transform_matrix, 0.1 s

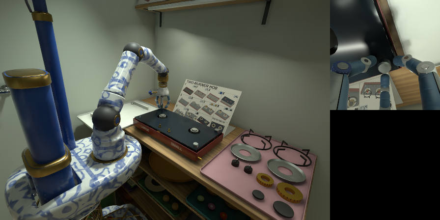R 564 169 89, 1 -1 -100, 78 62 0, 35, tips 0 -26 147, 22 13 147, -22 13 147. Base. Camera -230 -605 527, 67 63 -38, 70 -72 4
matrix: -0.624 0.781 0.011 0.564 0.781 0.624 -0.011 0.169 -0.015 0.002 -1.000 0.089; gripper: 0.035; thumb: 0.000 -0.026 0.147; index: 0.022 0.013 0.147; middle: -0.022 0.013 0.147
base: 0.000 0.000 0.000

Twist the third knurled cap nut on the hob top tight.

matrix: -0.900 0.436 0.015 0.564 0.436 0.900 -0.013 0.169 -0.020 -0.006 -1.000 0.089; gripper: 0.036; index: 0.021 0.013 0.147; middle: -0.022 0.012 0.147
